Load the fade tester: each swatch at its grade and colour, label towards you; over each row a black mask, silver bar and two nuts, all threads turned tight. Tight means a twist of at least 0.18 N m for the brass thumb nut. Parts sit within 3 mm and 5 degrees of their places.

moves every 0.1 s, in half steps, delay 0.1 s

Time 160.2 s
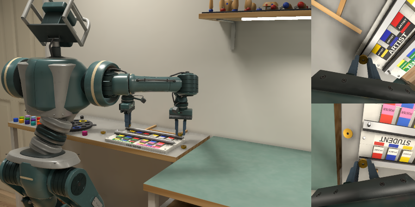C512 R535624648499600500403500525024e536550575 L468623686500600500466500406024e393561683

R497500499500612500500 L500500496500612500500e503490501
R497500499500610500500 L500500496500612500500
R497500499500610500500 L500500494500612500500
R498500501500604500500e501496502 L500500494498604501500
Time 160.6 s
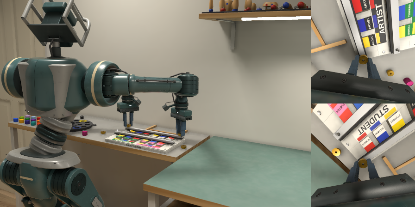C512 R535624648499600500452500588024e536551575 L469624686500600500408501460024e393560683

R498500501500566500500 L500500494498566501500
R498500501
hold
hold
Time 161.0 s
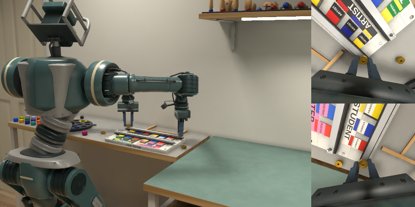C512 R535624648499600500489500599025e536550575 L469624686501600500400501497026e393560683

R498500501500538500500 L497500497498538501500
R498500501500570500500 L497500497500570500500
R500500500500554500500 L497500499500554500500
hold
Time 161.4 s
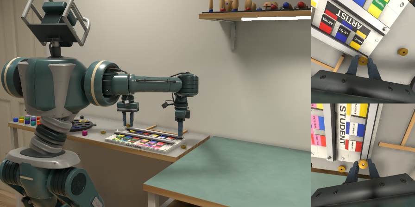C512 R535624648499600500519500598027e536550575 L469623685501600500404501527027e393560683

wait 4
R502500499
hold
hold
R502500499499532498500 L498500501500532500500
R502500499499564498500 L498500501500564500500e501492502
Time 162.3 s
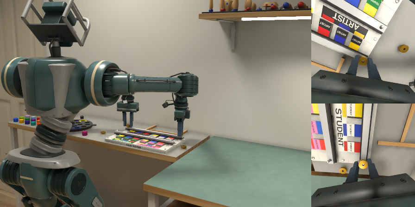C512 R535624648499600500524500597026e536550575 L469623685501600500406501533026e393560683

R500500500500578500500 L498500501500578500500
R500500500500572500500e501498502 L500500500500572500500
R500500500500548500500 L500500500500548500500
L500500500
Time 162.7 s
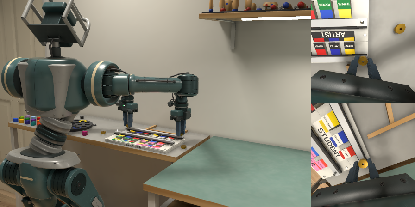C512 R535624648500600500569501572026e536551575 L469624685501600499434501575027e393559683

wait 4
L500502500
hold
hold
R500500500500486500510 L500502500500486500510
R500500500500466500507 L500502500500466500507
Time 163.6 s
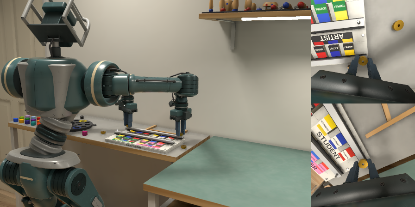C512 R535624648499600500571501571026e536550575 L469624685501600500436501577026e393559683

R500500500500438500500 L500502500500438500500
R500500500500416500500 L500500500500416500500
R499500498500406500500 L500500500500406500500e504496500
R499500498500404500500e502492499 L501500502500404500500
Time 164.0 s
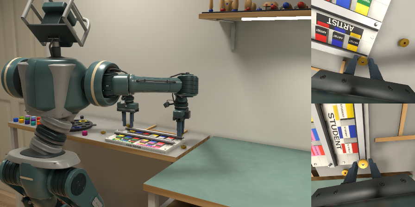C512 R535624648500600500528500596033e536551575 L469624685501600499407501537033e393560683

R500500500500404500500 L503498501500404500500
R501500502500404500500 L502500499500404500500
R500500500500402500500 L500500500500404500500
R500500500500412500467 L500500500500412500467
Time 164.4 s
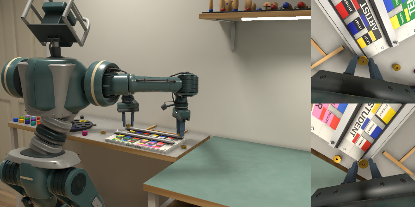C512 R535624648500600500459500591033e536550575 L469624686501600500406501467033e393560683

R500500500500458500500 L500500500500458500500
R500500500500514500500 L500500500500514500500
R501500497500568500500 L499500498498566501500
R501500497500594500500 L499500498500592500500e503492501
